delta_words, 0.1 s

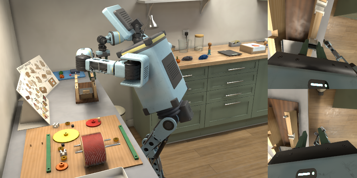R -277 605 2179, 0 100 0, 84 0 54, 38. L -345 657 1974, 9 99 11, 97 -11 22, 26. Base. Camera 1620, -1 36 93, 100 4 0

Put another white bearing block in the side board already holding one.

R right 0 L left 1 down 4 away 1 close 26 B500500500
